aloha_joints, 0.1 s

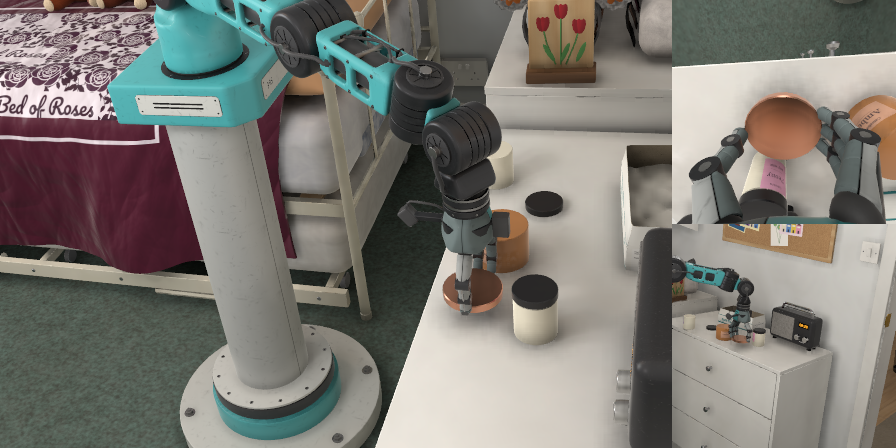R joints 36 88 20 1 72 -126, 579 -402 49, 0 0 -100, 0 100 0, 75, tips 0 -46 122, 19 39 123, 0 44 123, -19 40 124. Camera 802 -1330 825, -33 76 -56, 94 31 -14
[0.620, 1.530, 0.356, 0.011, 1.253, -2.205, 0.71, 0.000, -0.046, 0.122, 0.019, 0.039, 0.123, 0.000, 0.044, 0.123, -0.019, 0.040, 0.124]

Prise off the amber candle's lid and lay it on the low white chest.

[0.619, 1.597, 0.271, 0.014, 1.268, -2.207, 0.57, 0.000, -0.028, 0.121, 0.019, 0.033, 0.124, 0.000, 0.031, 0.123, -0.019, 0.032, 0.124]
